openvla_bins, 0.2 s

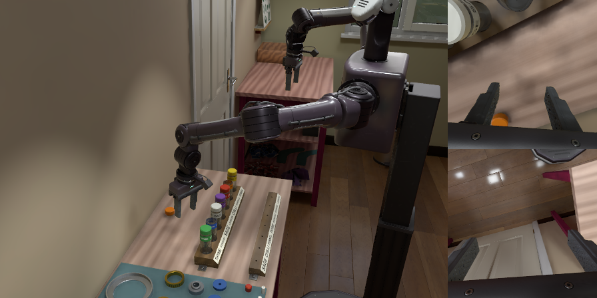R 293 -281 1805, -1 90 45, -41 40 -82, 110. L -129 204 1406, -8 87 49, -69 31 -66, 56. Base. Camera 912, 1 -90 -44

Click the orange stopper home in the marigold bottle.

128 128 128 128 128 128 255 111 127 159 132 116 126 129 128 128 128
